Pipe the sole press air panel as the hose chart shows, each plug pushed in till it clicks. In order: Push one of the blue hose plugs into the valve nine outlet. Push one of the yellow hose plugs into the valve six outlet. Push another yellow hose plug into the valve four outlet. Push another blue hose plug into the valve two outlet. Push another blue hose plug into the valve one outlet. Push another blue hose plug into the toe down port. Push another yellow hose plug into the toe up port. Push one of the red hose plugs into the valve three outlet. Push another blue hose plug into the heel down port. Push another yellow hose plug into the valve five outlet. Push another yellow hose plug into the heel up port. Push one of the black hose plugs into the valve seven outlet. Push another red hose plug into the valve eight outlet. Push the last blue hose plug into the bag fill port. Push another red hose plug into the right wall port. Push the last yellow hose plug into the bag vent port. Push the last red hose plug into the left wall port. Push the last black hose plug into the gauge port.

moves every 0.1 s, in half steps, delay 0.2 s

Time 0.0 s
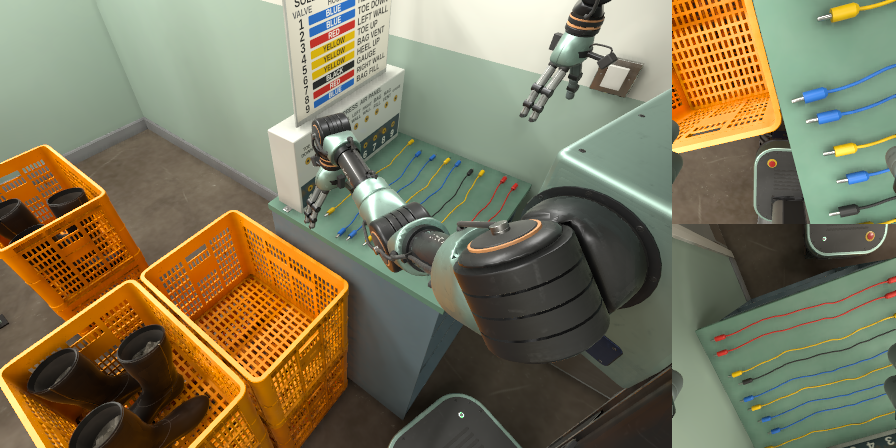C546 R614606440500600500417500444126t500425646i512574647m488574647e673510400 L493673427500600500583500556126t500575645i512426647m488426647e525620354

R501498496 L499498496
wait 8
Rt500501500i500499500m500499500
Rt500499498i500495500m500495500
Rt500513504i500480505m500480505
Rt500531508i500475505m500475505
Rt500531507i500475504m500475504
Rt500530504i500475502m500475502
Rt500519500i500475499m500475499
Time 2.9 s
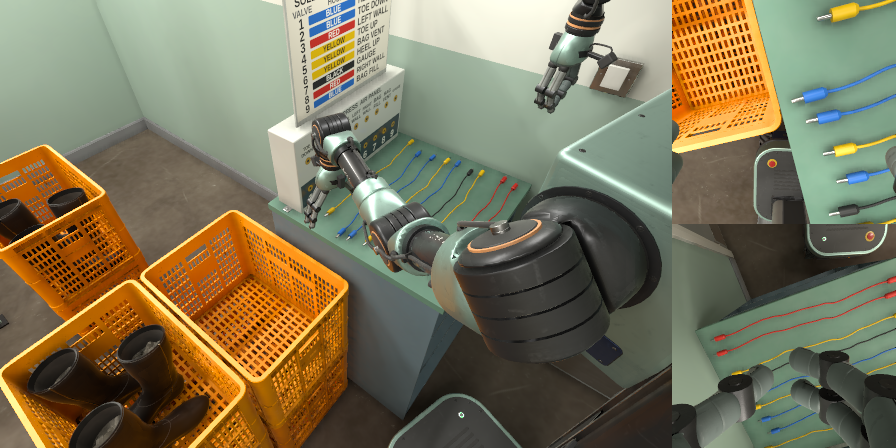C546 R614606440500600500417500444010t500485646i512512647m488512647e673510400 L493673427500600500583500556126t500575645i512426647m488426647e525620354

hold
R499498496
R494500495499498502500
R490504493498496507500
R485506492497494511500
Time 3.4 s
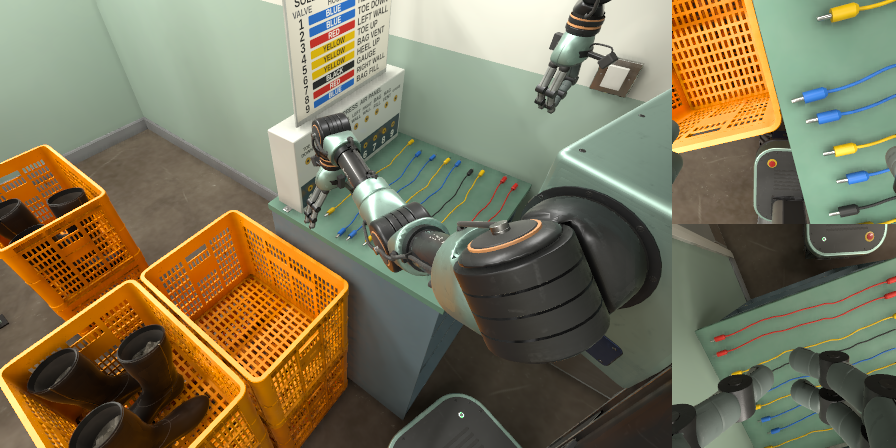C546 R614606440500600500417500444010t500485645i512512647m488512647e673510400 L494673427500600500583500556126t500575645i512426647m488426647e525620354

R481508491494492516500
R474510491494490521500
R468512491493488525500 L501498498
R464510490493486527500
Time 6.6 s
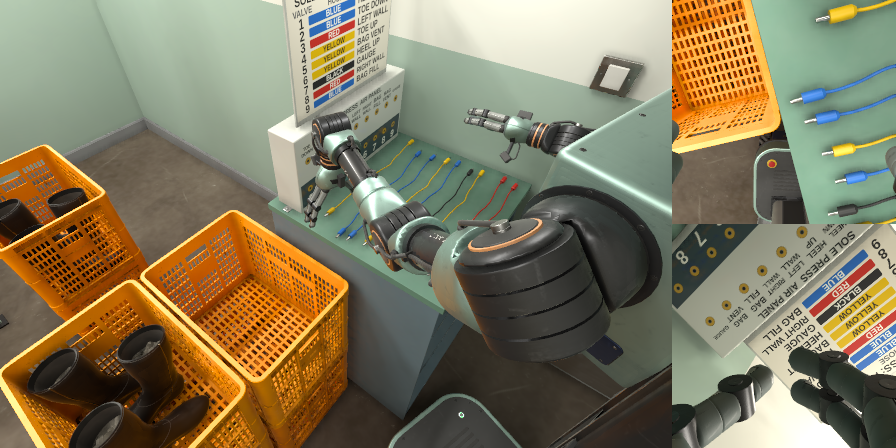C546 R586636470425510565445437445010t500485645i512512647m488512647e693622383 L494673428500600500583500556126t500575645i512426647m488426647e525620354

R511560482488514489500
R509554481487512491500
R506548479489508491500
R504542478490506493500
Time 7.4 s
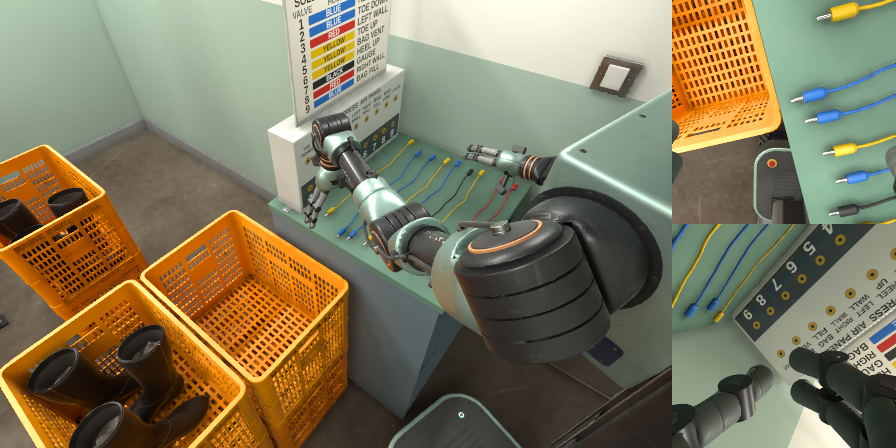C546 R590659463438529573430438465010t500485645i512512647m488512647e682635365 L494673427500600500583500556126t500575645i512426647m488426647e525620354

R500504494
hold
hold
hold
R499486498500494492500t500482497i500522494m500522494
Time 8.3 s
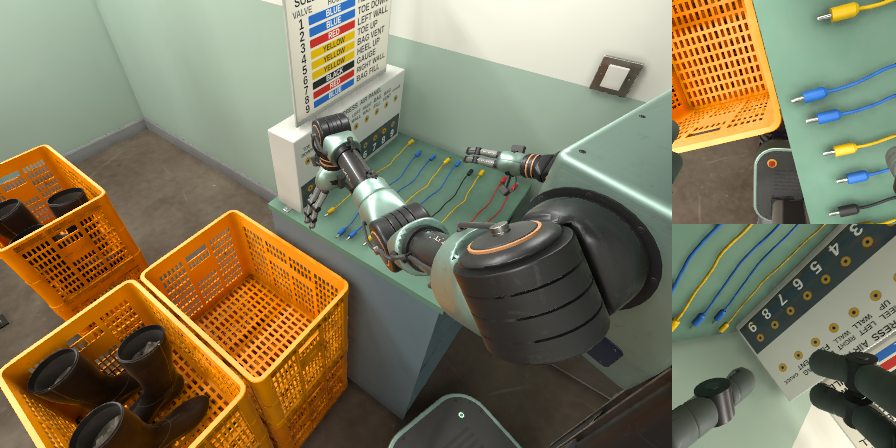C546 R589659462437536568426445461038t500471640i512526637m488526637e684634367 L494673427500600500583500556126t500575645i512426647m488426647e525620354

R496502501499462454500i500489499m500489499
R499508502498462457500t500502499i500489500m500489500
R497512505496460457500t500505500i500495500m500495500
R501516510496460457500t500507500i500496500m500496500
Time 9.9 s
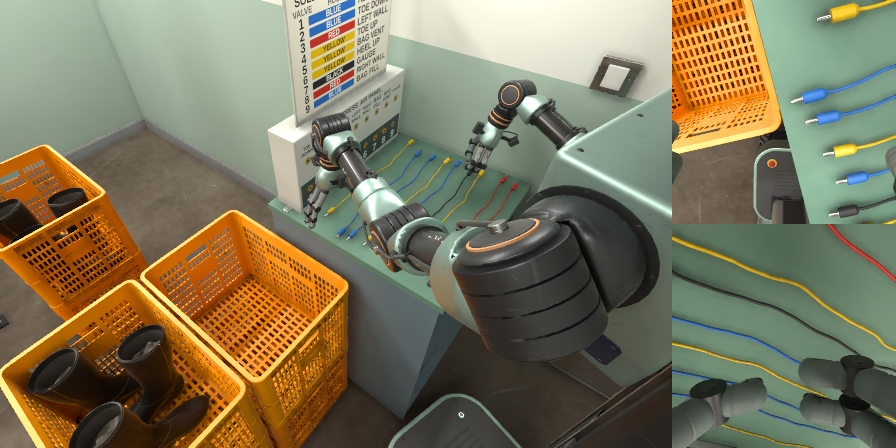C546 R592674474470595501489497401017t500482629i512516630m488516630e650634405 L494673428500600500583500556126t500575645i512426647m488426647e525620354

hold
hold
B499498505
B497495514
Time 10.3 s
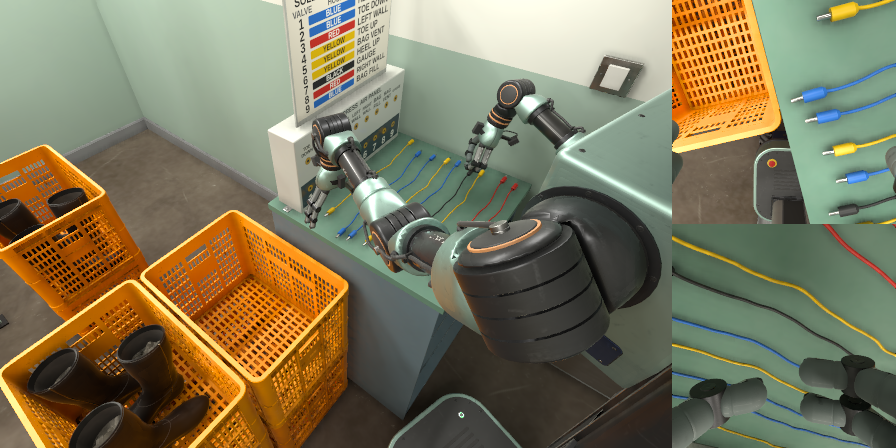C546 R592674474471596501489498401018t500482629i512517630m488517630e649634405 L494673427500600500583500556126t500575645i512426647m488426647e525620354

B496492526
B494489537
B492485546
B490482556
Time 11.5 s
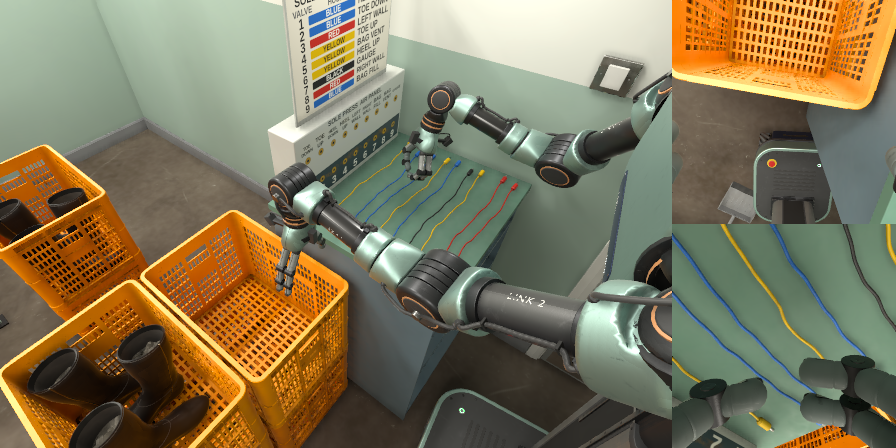C546 R545674462473596488533498406018t500482629i512517630m488517630e627634424 L476673378500600500550500586126t500575645i512426647m488426647e534620327

B487474581
B488476576
B489478570
B490480562
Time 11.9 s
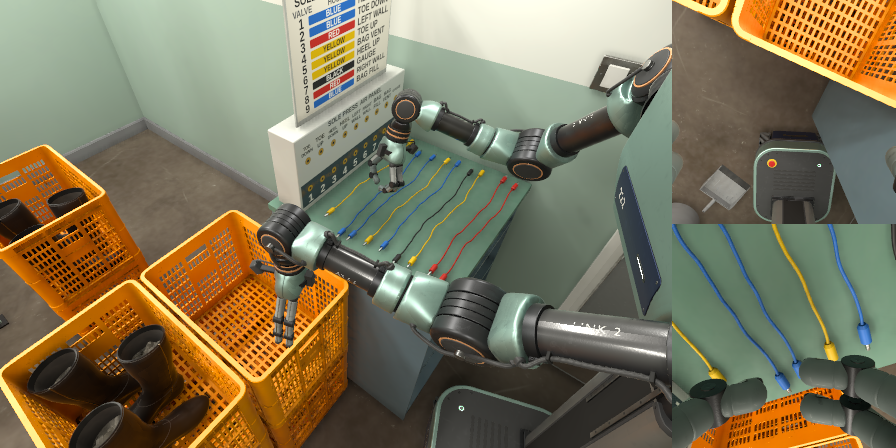C546 R523674449477596482554498416018t500482629i512517630m488517630e612634430 L475673351500600500529500596126t500575645i512426647m488426647e544620314

B491483553
B493486543
B495489534
B496492524
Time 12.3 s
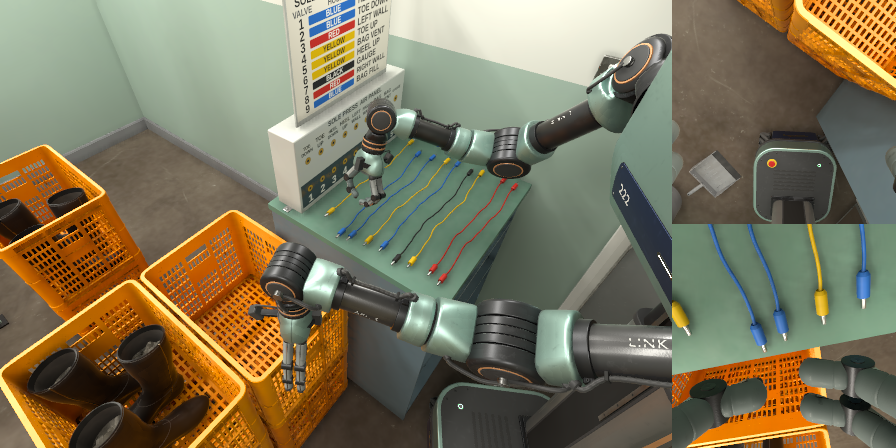C546 R510674435480596479567498426018t500482629i512517630m488517630e599634432 L479673331500600500512500599126t500575645i512426647m488426647e554620306

B498497512
hold
hold
hold
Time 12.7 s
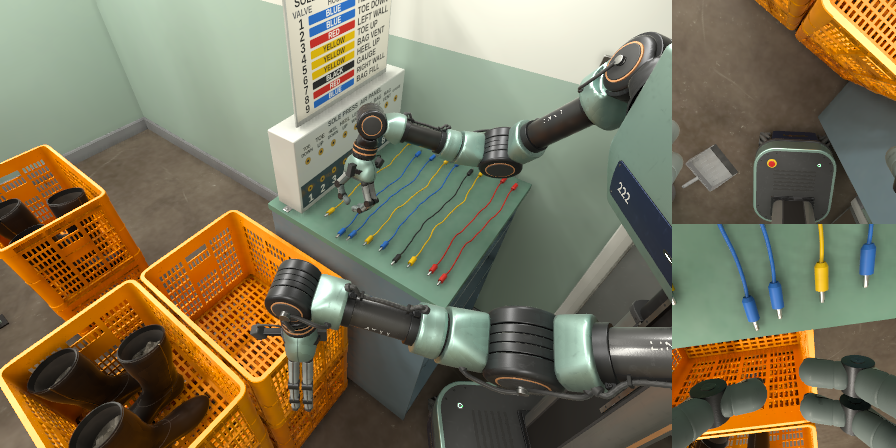C546 R505674430481596477572498430018t500482629i512517630m488517630e594634433 L481673324500600500507500600126t500575645i512426647m488426647e558620303

hold
hold
hold
R501508498e495510497 L503508497e496508499
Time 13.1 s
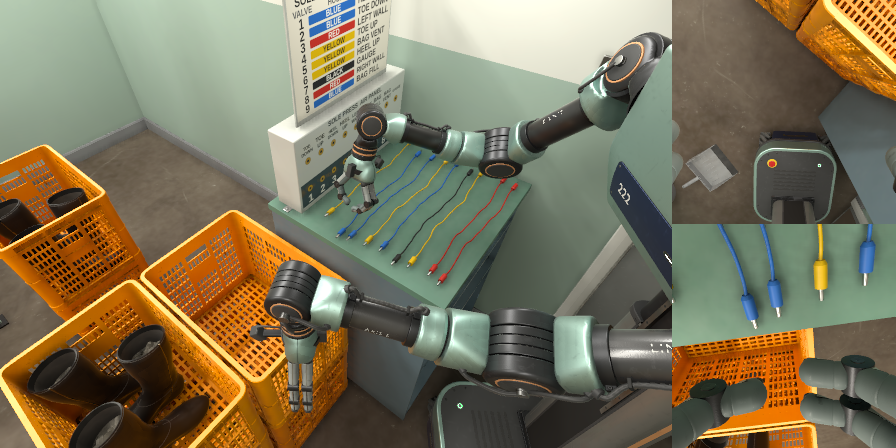C546 R505674430481596477572498430018t500482629i512517630m488517630e594634433 L481673324500600500507500600126t500575645i512426647m488426647e558620303

R501524498e495528497 L503526497e496524499
R501542498e497542497 L501544498e495538497
R501550498e497546497 L501552498e495542497
R501552498e498548494 L501552498e497542497
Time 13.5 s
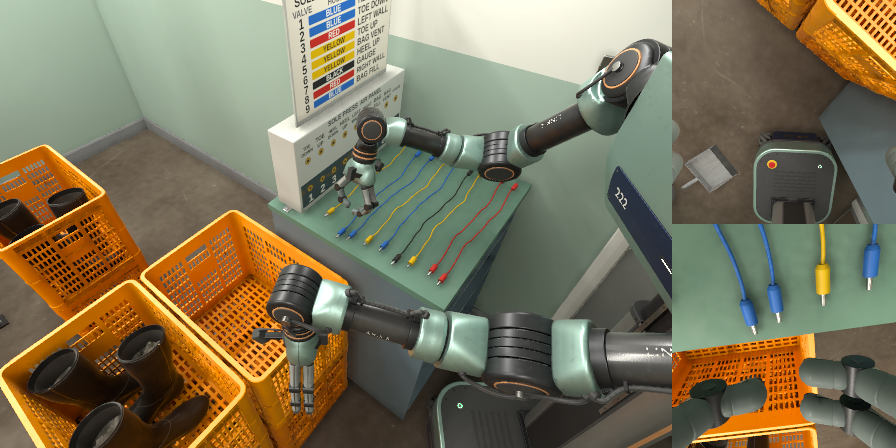C546 R505678430481596477572498430018t500482629i512517630m488517630e594637432 L481677324500600500507500600126t500575645i512426647m488426647e558623303

R503544497e497544497 L501544498e498540499
R503542497e498544499 L503540497e496540499
R503534497e496542499 L503534497e496540499
R502520499e494534502 L503522497e496534501
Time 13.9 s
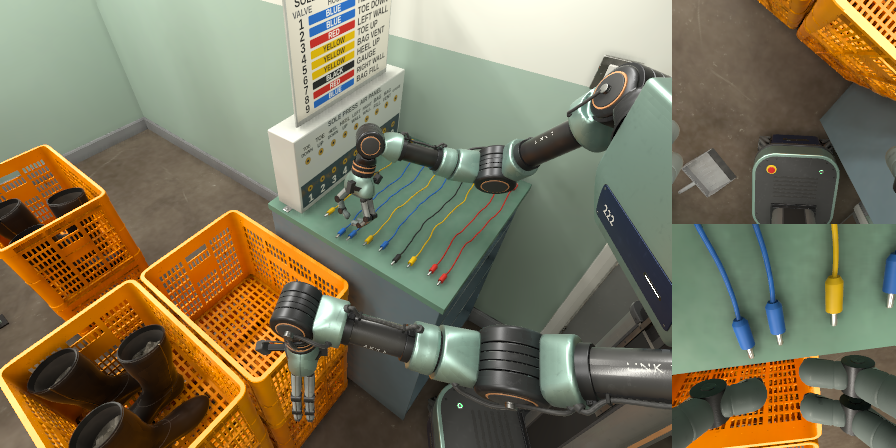C546 R505689430481596477572497430018t500482629i512517630m488517630e594646432 L481687324500600500507500600126t500575645i512426647m488426647e558632303

hold
hold
hold
R503500497
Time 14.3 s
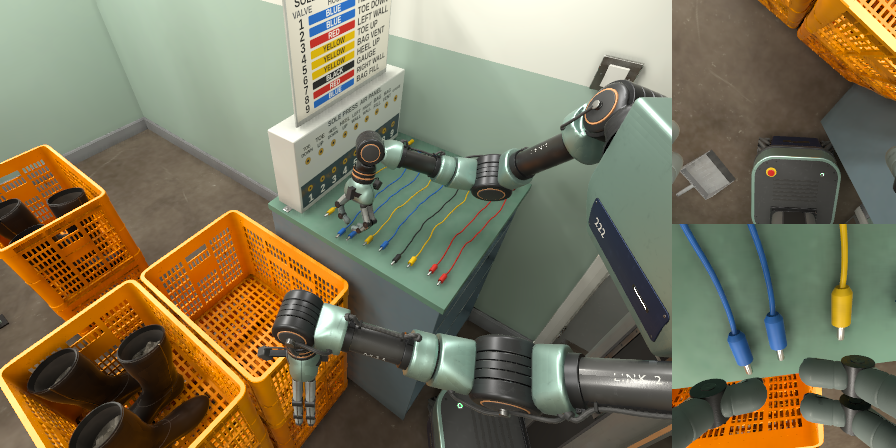C546 R505692430481596477572498430018t500482629i512517630m488517630e594653433 L481691324500600500507500600126t500575645i512426647m488426647e558639303

hold
R506514505
R513538515500502500500
R518552518
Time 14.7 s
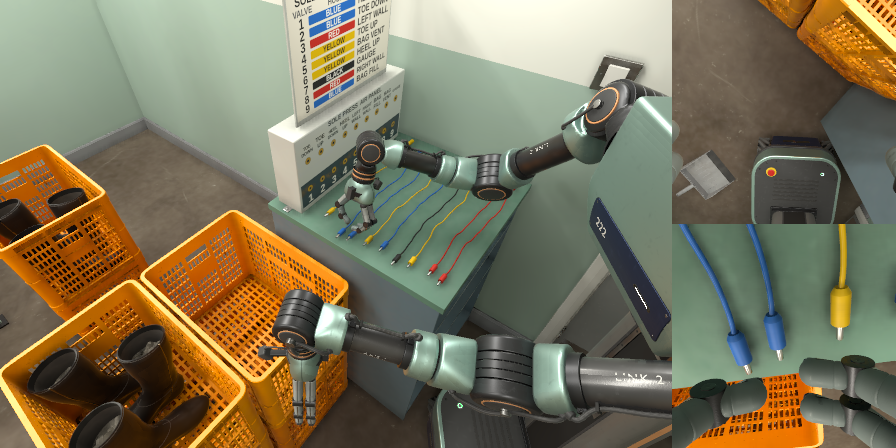C546 R505693430481596477572498430018t500482629i512517630m488517630e594653433 L481691324500600500507500600126t500575645i512426647m488426647e558638303

R511546509501502502500
R504532501
R501520498
R501512498
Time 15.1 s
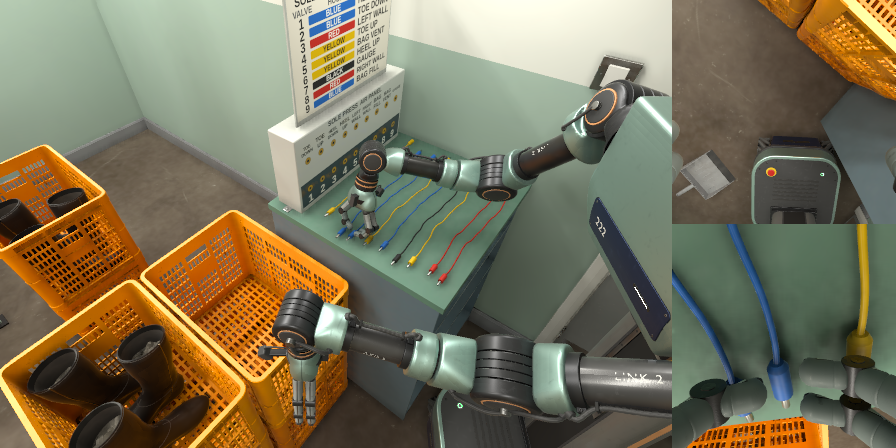C546 R507702433481596478571498429018t500482629i512517630m488517630e597654433 L481691324500600500507500600126t500575645i512426647m488426647e558639303

hold
L502498499
Rt500500501
Ri500501501
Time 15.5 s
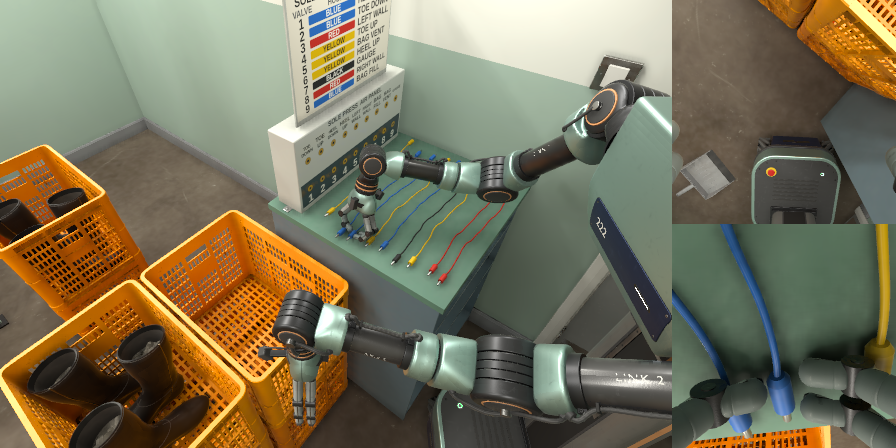C546 R507704433480595478571498429017t500482629i512516630m488517630e597654432 L481691324500600500507500600126t500575645i512426647m488426647e558638303

hold
hold
hold
Rt500505500i500496500m500495500
hold
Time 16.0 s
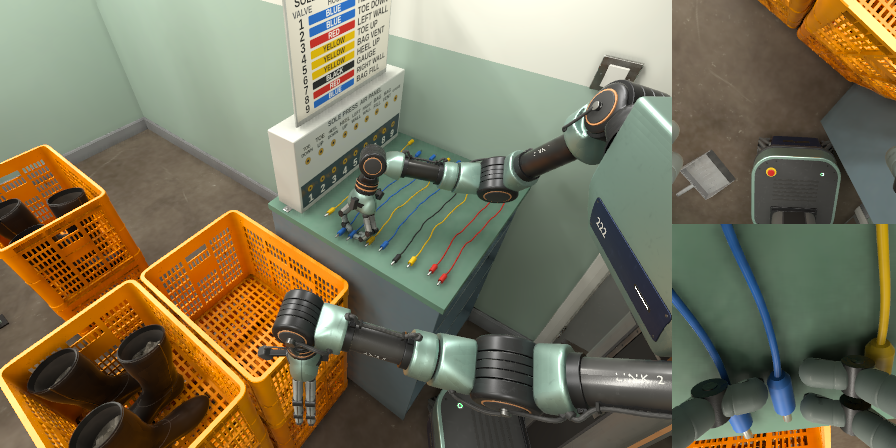C546 R507704433480596478571499429017t500482629i512517630m488517630e597654432 L481691324500600500507500600126t500575645i512426647m488426647e558638303

Ri500496500m500495500
Rt500503500i500496501m500495500
Rt500498500i500496501m500501500
Ri500496501m500501500
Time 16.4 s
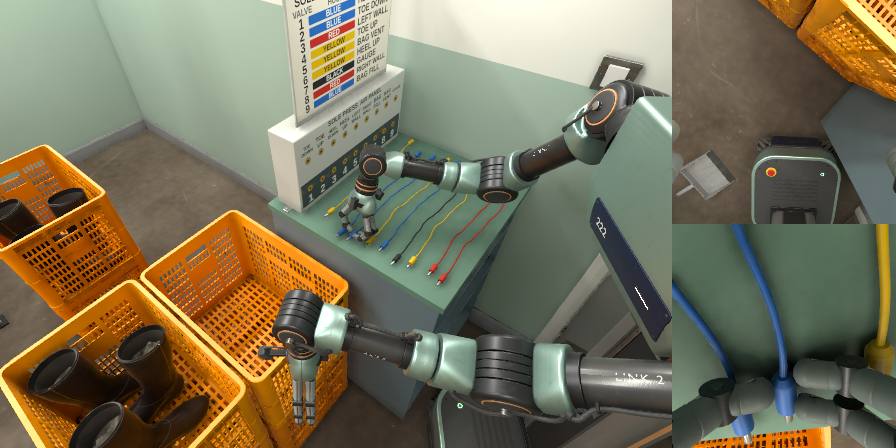C546 R507704433480596478571498429009t500486629i512513630m488513631e597654432 L481691324500600500507500600126t500575645i512426647m488426647e558638303

Rt500503498i500498499m500496498
Rt500511494i500493496m500490495
Rt500518489i500489493m500485492
Rt500519487i500486491m500484490
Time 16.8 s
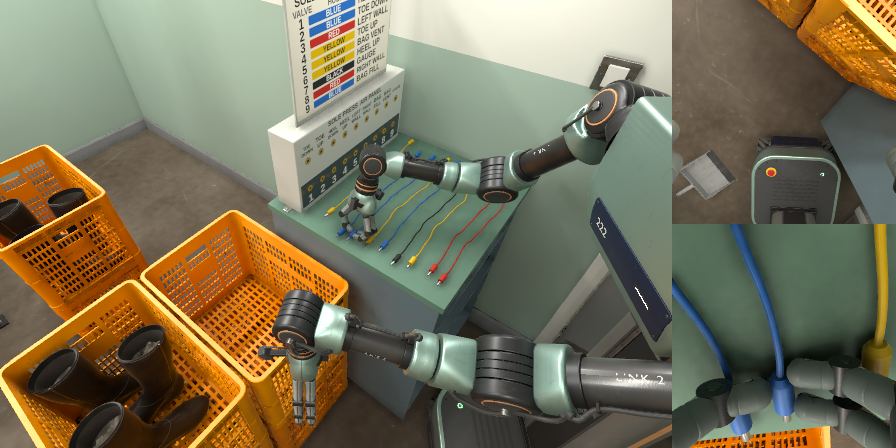C546 R507704433480596478571498429009t500485629i512510630m488513631e597654432 L481691324500600500507500600126t500575645i512426647m488426647e558638303

Rm500483490
Rt500519487
Ri500485491
hold
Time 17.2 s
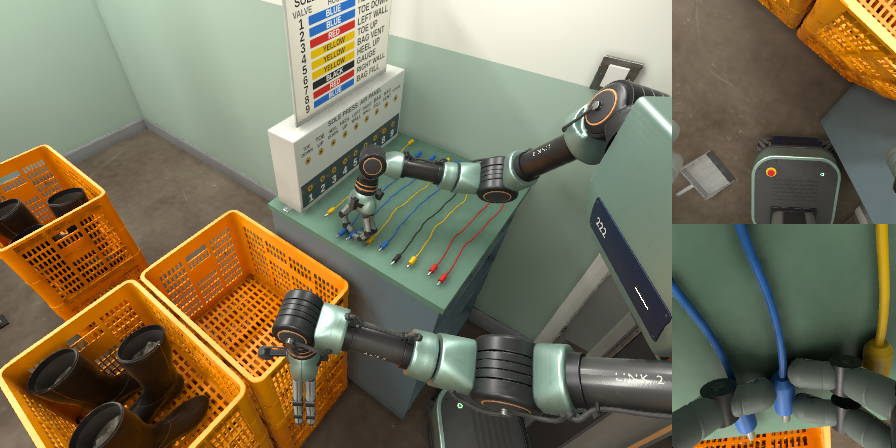C546 R507704433480596478571498429007t500487629i512510630m488512631e597654432 L481691324500600500507500600126t500575645i512426647m488426647e558638303

hold
hold
R504492499
R504480501
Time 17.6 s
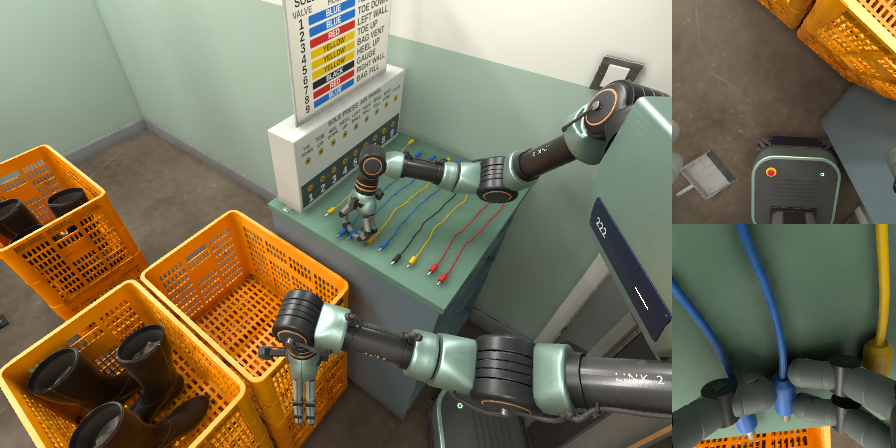C546 R507704433480596478571498429007t500487629i512510630m488512631e597654432 L481691324500600500507500600126t500575645i512426647m488426647e558638303

R506468500502502499500t500518487i500486491
R512460497504504499500t500515490i500488493m500485492
R528448496508514500500t500514491i500489494m500486493
R548434499518530497500
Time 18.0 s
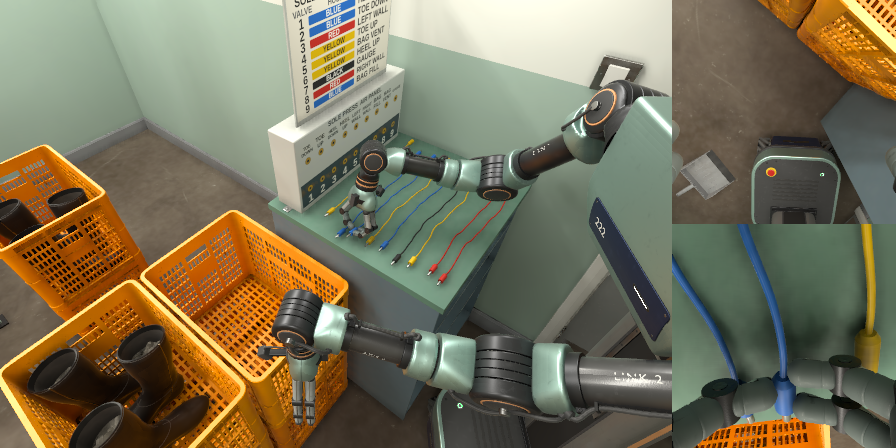C546 R508700433481596479570498429007t500488629i512510631m488512631e598654433 L481691324500600500507500600126t500575645i512426647m488426647e558638303

R567430514526542497500t500515490i500488493m500485492
R576442540528548496500t500517488i500486491m500483490
R581454570530550497500t500519487i500485490m500482489
R576468590529548498500t500520486i500484490m500481489
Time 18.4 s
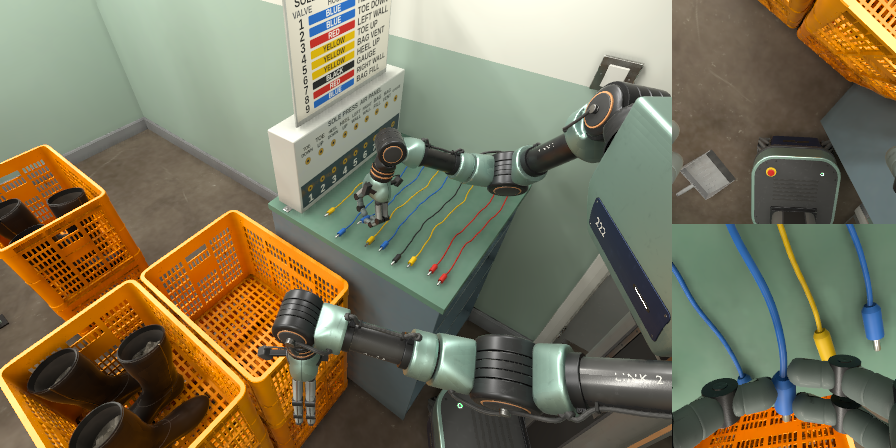C546 R518688436479598497553508415006t500487629i512510631m488512632e605654437 L481691324500600500507500600126t500575645i512426647m488426647e558638303

R572478604527546499500
R567486610525542499500i500484489m500481488
R559492610523538502500
R554494613523536502500
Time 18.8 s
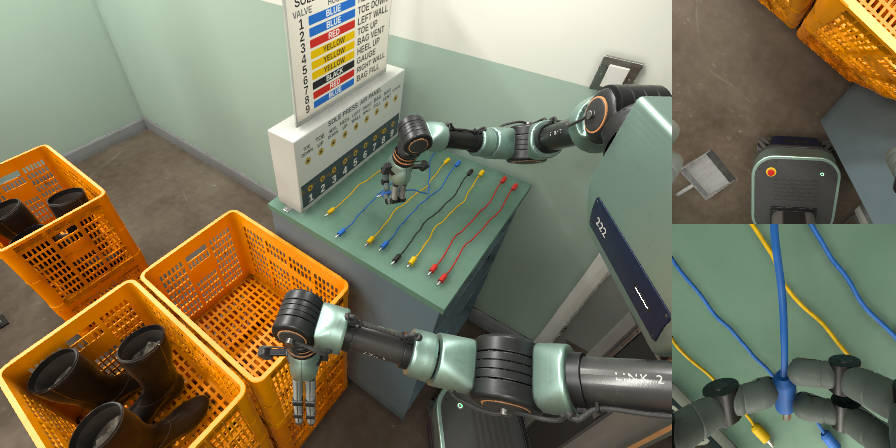C546 R533682456483596522522526406006t500488630i512510631m488512632e619643453 L481691324500600500507500600126t500575645i512426647m488426647e558638303

R550496615521534500500t500518487i500484490m500481489
R549498617521534500500t500517488i500486491m500483490
R545500618520532503500t500515490i500488492m500485491
R543502621520532503500
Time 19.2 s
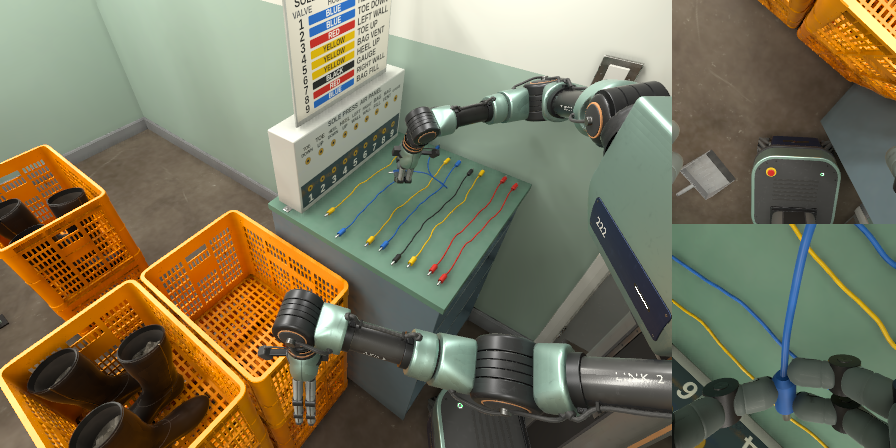C546 R544682480491591541499541409006t500488630i512510631m488512632e627620468 L481691324500600500507500600126t500575645i512426647m488426647e558638303

R541502621520532503500t500517488i500486491m500483490
R539504620518530503500t500518487i500485490m500482489
R536506625518530503500t500520485i500483489m500480488
R532508624520530503500
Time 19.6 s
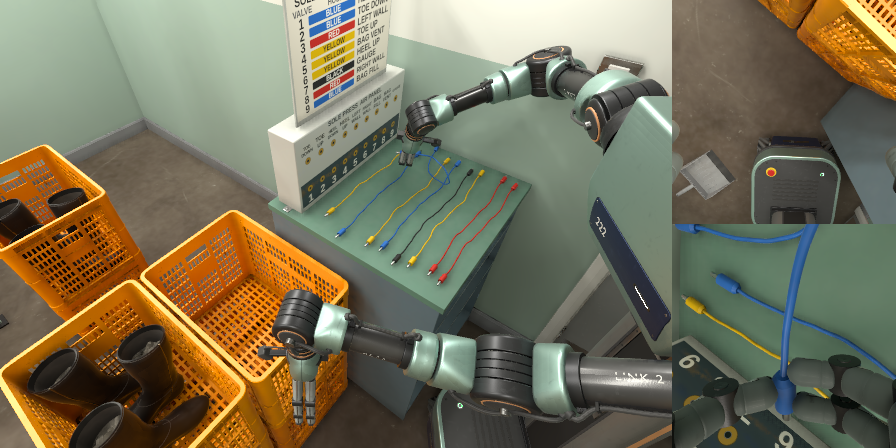C546 R552683505500584554478552418006t500488630i512510631m488512632e626604473 L481691324500600500507500600126t500575645i512426647m488426647e558638303

R526512619520530503500
R518514620520530503500
R508514593515524502500
R499510548511512501500
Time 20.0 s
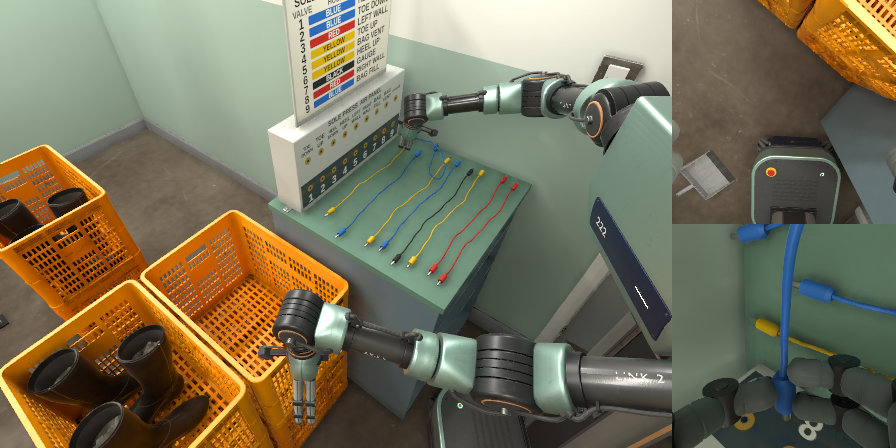C546 R558685532511577562460561432006t500488630i512510632m488512632e626617469 L481691324500600500507500600126t500575645i512426647m488426647e558638303

R497502518506504500500
R499498502
Rt500517488i500486491m500483490
Rt500515490i500488492m500484491
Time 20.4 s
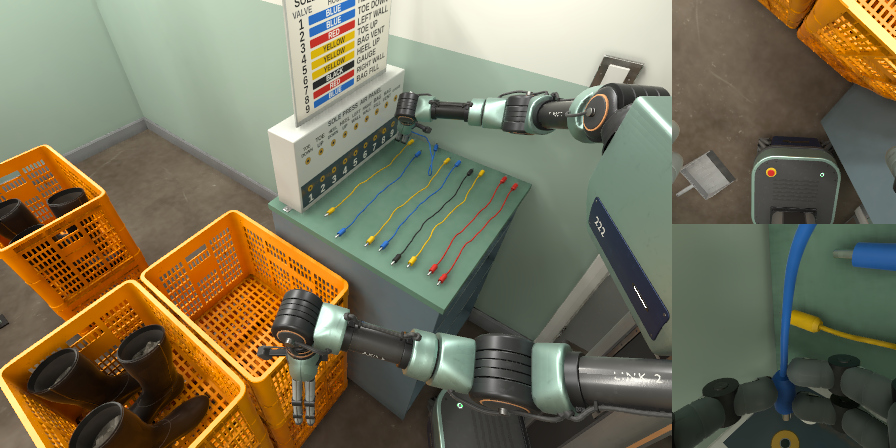C546 R558687542516574565454564439006t500488630i512510632m488512632e617628464 L481691324500600500507500600126t500575645i512426647m488426647e558638303

hold
hold
hold
R499494496
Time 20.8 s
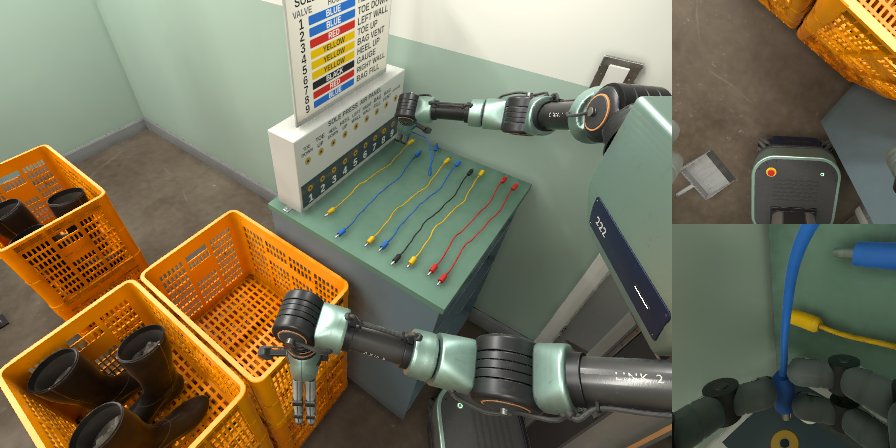C546 R558687542516574566454564439006t500488630i512510632m488512632e616628464 L481691324500600500507500600126t500575645i512426647m488426647e558638303

hold
hold
hold
hold
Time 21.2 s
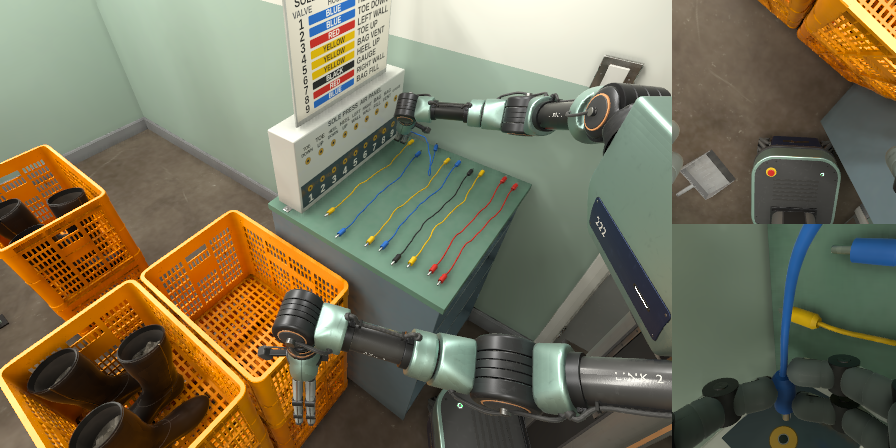C546 R558687542516574566454564439006t500488630i512510632m488512632e616629464 L481691324500600500507500600126t500575645i512426647m488426647e558638303

R489492505503502503500
R478486511504502505500
R479488512504502505500
R488496510
R496502507
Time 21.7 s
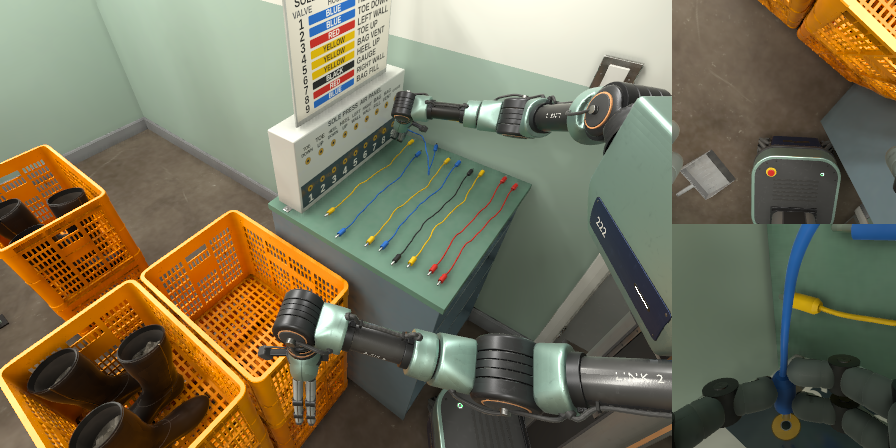C546 R555686544515573566452564440006t500488630i512510632m488512632e613630463 L481691324500600500507500600126t500575645i512426647m488426647e558638303

R498502507
R496500507
R493496506
R490494507
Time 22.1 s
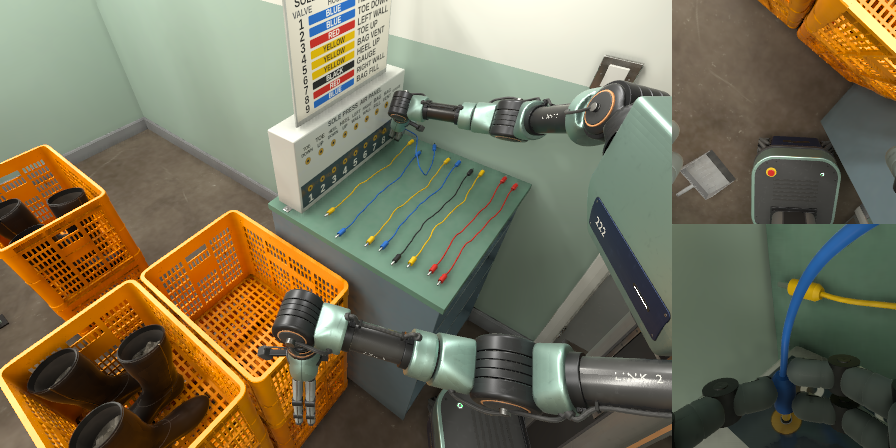C546 R553687546515573567451564441006t500488630i512510632m488512632e609631461 L481691324500600500507500600126t500575645i512426647m488426647e558638303

R490496507
R486496510t500517488i500486491m500483490
R487496512t500519487i500485490m500482489
R484494511t500520485i500483489m500480488
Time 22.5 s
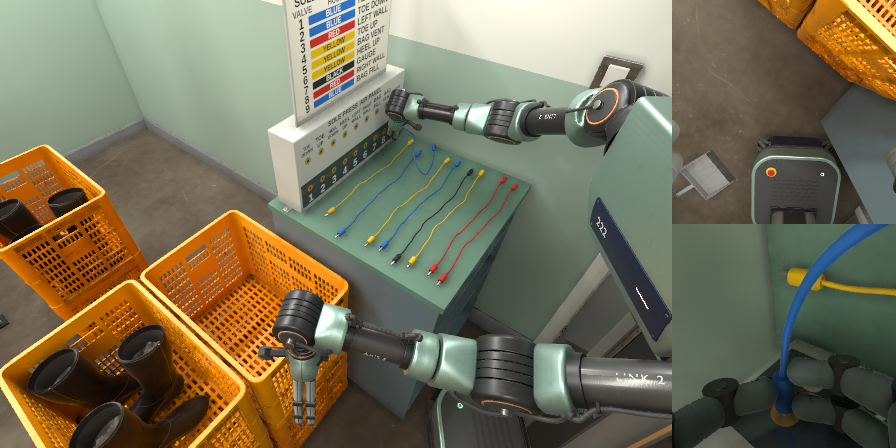C546 R551687548515573567451564441006t500488630i512510632m488512632e605631460 L481691324500600500507500600126t500575645i512426647m488426647e558638303

R484494511
hold
R490496507m500480487
hold
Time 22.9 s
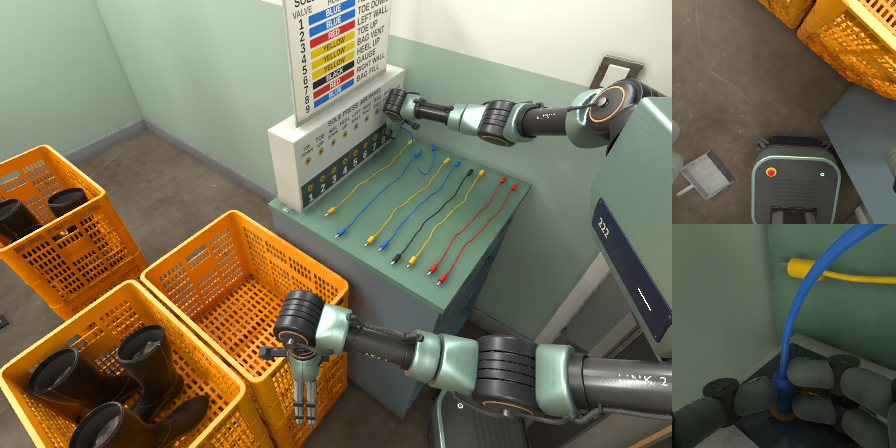C546 R550687549516573567451564441006t500488630i512510632m488512632e600631459 L482691324500600500507500600126t500575645i512426647m488426647e558638303

hold
hold
R496494501
R501496498t500515490i500489492m500486491
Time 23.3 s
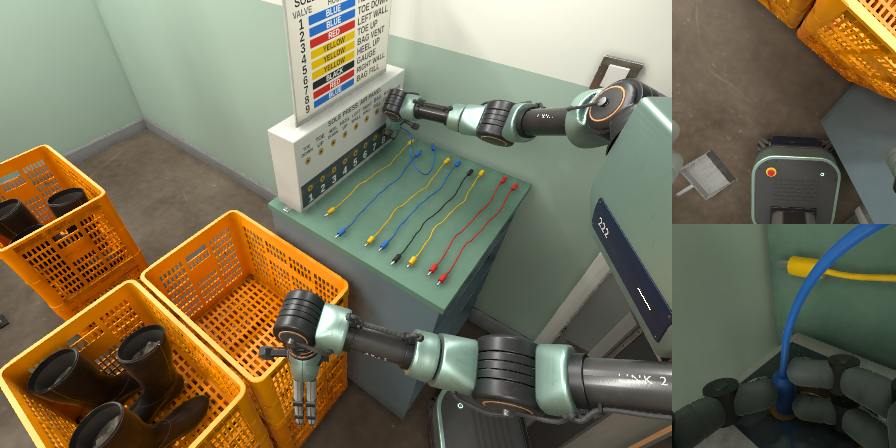C546 R550687549516573567451564441006t500488630i512510632m488512632e599630459 L482691324500600500507500600126t500575645i512426647m488426647e558638303

R507496494t500503496i500499496m500496495
R511494488t500495500i500506499m500504498
R513488480t500494500i500507499m500505498
R513478471t500494500i500507501m500506500
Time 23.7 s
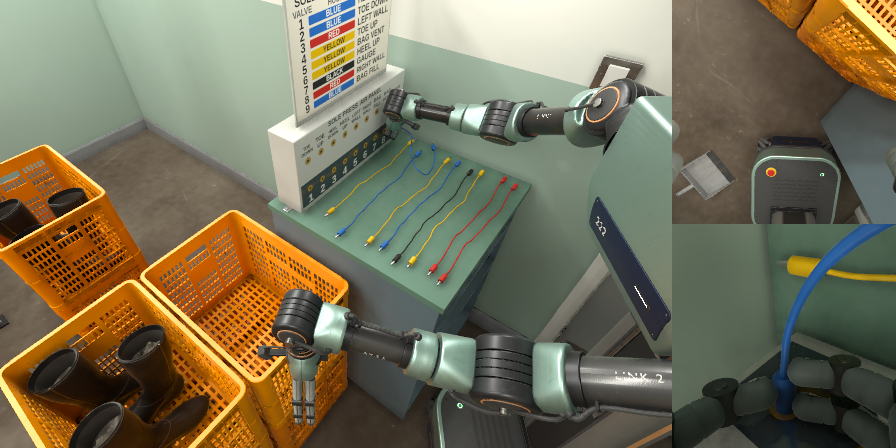C546 R550687549515573567451564441007t500487630i512511631m488512631e602631460 L481691324500600500507500600126t500575645i512426647m488426647e558638303

R511472474
R509474474498498501500t500499499i500501500m500501500
R501474454494486500500
R494472423487474500500t500501500
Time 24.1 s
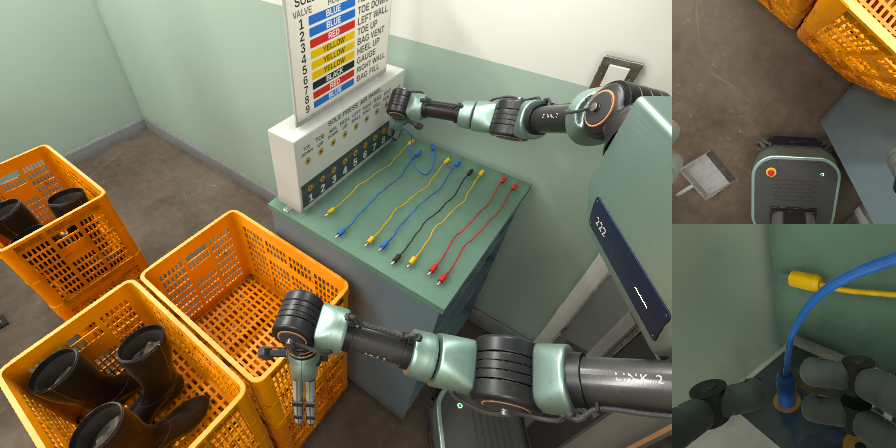C546 R552683544515573567451564441019t500481629i512517631m488517630e609630462 L481691324500600500507500600126t500575645i512426647m488426647e558638303

R482478395482464497500
R470486384480460497500
R459496379479458498500
R452500385479460498500
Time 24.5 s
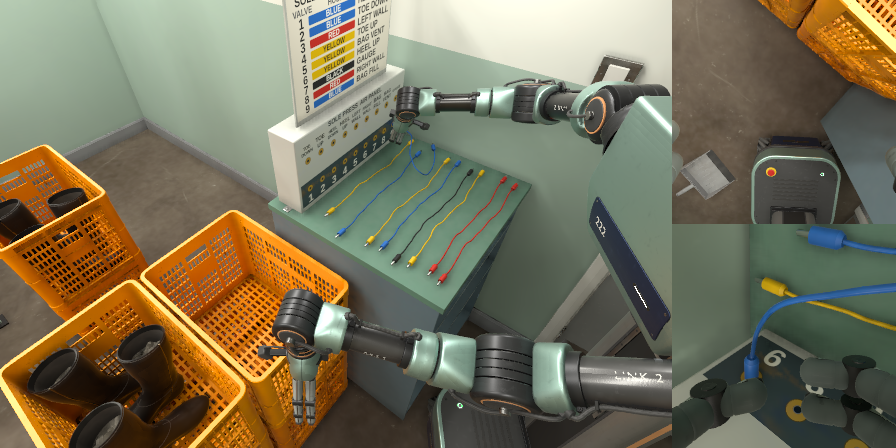C546 R549680528503578562465559427018t500482629i512517631m488517630e621622468 L481691324500600500507500600126t500575645i512426647m488426647e558638303

R443504390479460498500
R440504393479458498500
R434506394479458498500
R431508397479458498500
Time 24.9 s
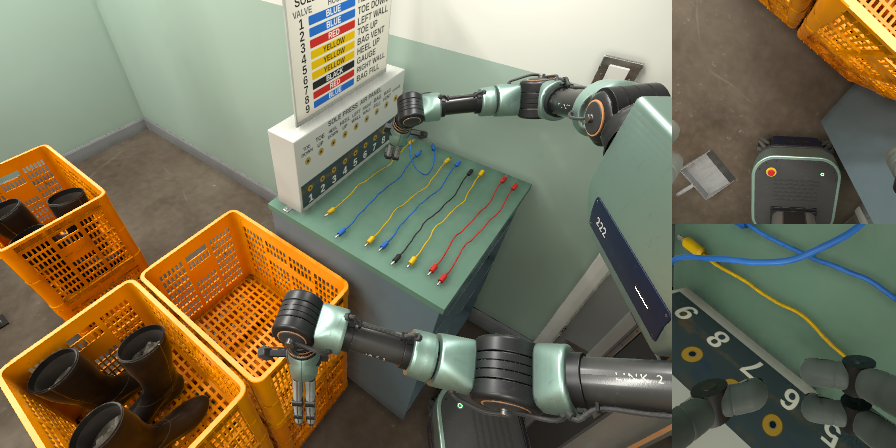C546 R538680505488586549489548413018t500482629i512517631m488517630e624619469 L481691324500600500507500600126t500575645i512426647m488426647e558638303

R428510402479458498500
R423512406477456498500
R417514409477456498500
R414516412477456498500
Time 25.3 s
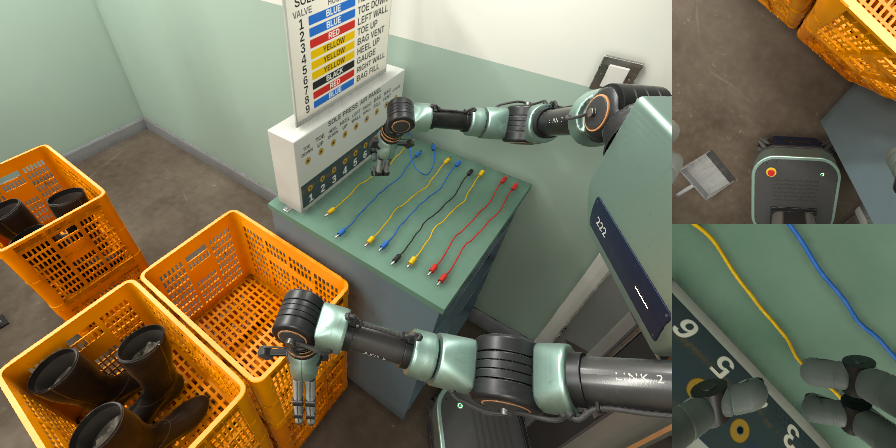C546 R523683484478593530517534408018t500482629i512517631m488517630e617633461 L481691324500600500507500600126t500575645i512426647m488426647e558638303

R411518417475454499500
R409522424475452499500
R418528439475452501500
R432532451477456500500
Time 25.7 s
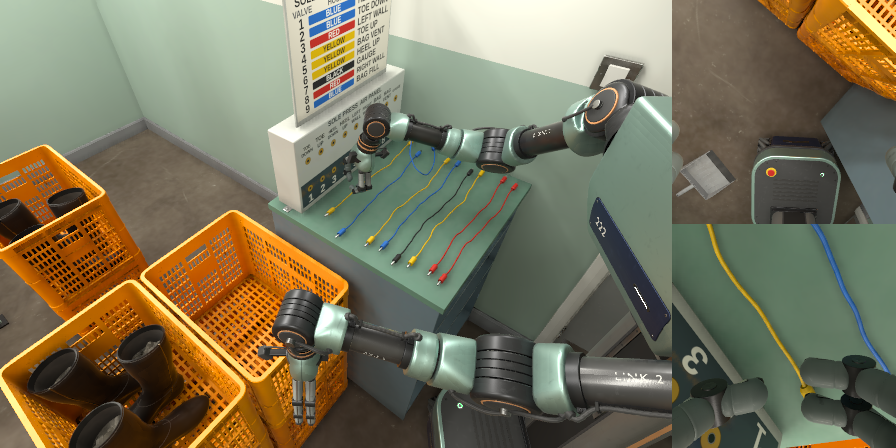C546 R504687466474596505547517413018t500482629i512517631m488517630e599644448 L481691324500600500507500600126t500575645i512426647m488426647e558638303

R458528471484468501500
R483518484492482500500
R501508496498492501500
R504500499
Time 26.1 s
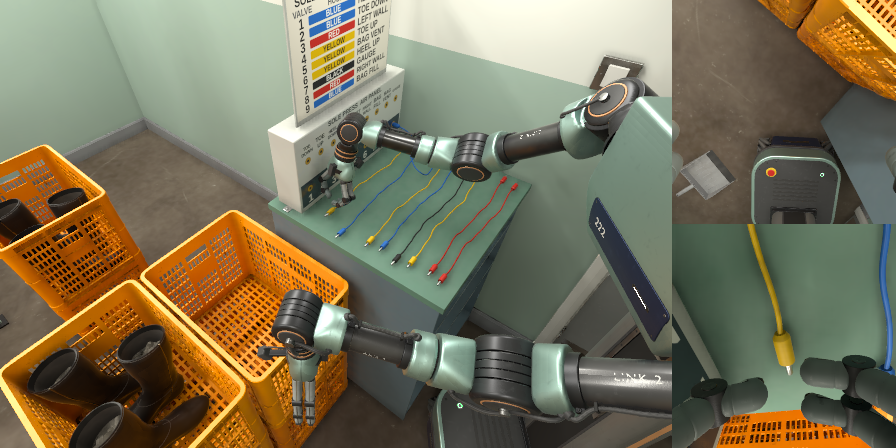C546 R492694457476596484569505427018t500482629i512517631m488517630e582641439 L481691324500600500507500600126t500575645i512426647m488426647e558638303

hold
hold
hold
hold
hold
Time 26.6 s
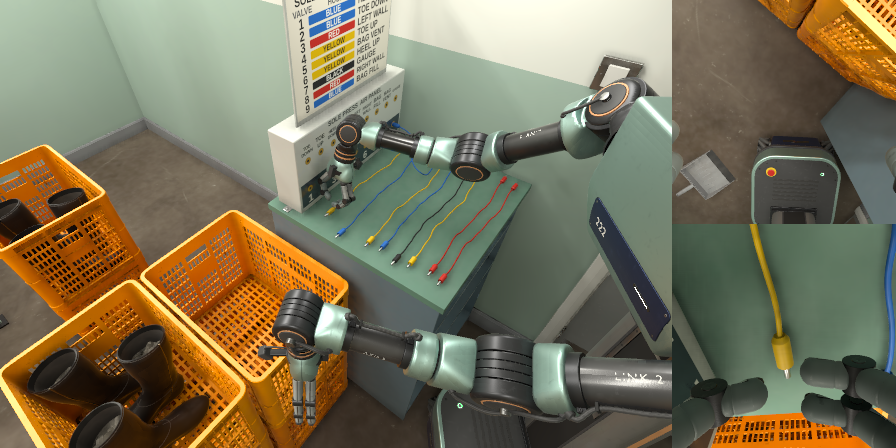C546 R492694457476596483570505429018t500482629i512517631m488517630e581641438 L481691324500600500507500600126t500575645i512426647m488426647e558638303

R504496501
hold
hold
R501498498
hold
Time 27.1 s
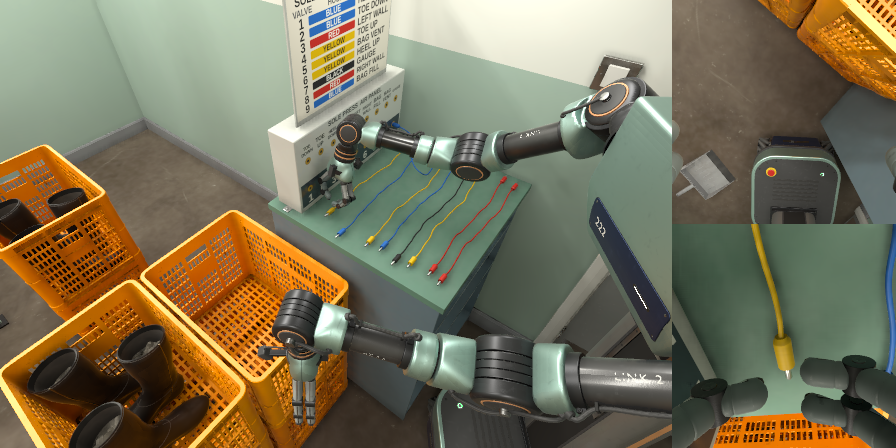C546 R492694458476596483570505429018t500482629i512517631m488517630e581641438 L481691324500600500507500600126t500575645i512426647m488426647e558638303

R501506498
R501524496500498500500
R501536496
R501538498
R502530499
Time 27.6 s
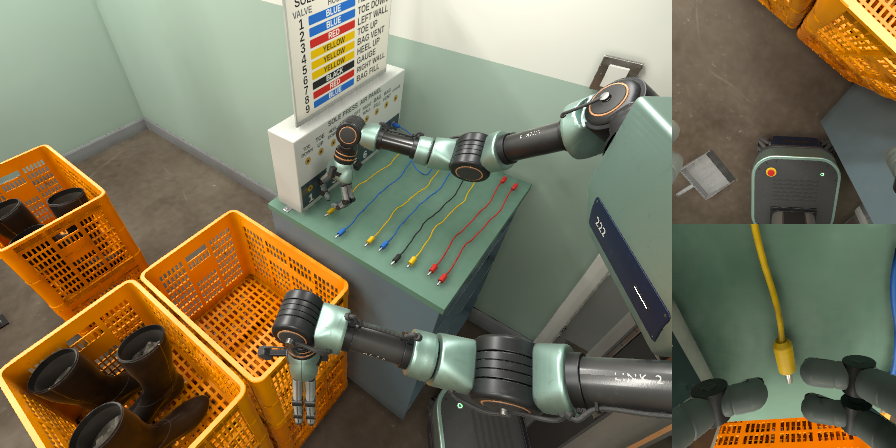C546 R491697457476596483570505429018t500482629i512517631m488517630e580641438 L481691324500600500507500600126t500575645i512426647m488426647e558638303

R503520497
R503510497
hold
hold
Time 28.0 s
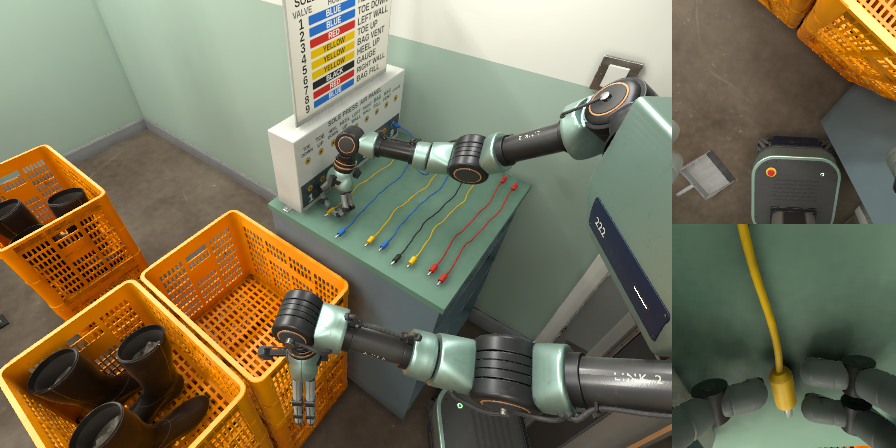C546 R491704457476596483571505429018t500482629i512517631m488517630e579641436 L481691324500600500507500600126t500575645i512426647m488426647e558638303

hold
Ri500501501
Rt500505500i500496501m500495500
hold
hold
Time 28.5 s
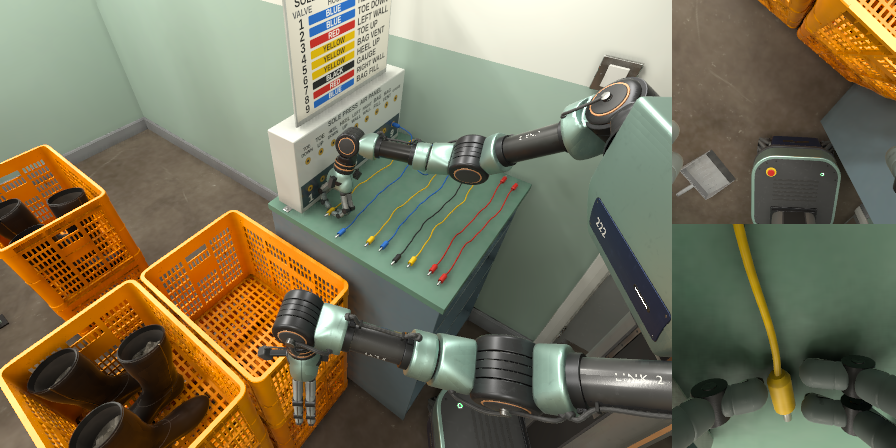C546 R491704457476596483571505429018t500482629i512517630m488517630e579641436 L481691324500600500507500600126t500575645i512426647m488426647e558638303

Rt500503500i500496500m500495500
Rt500503500i500496500m500498500
Rt500498500i500496501m500501500
Rt500502498i500498499m500497498
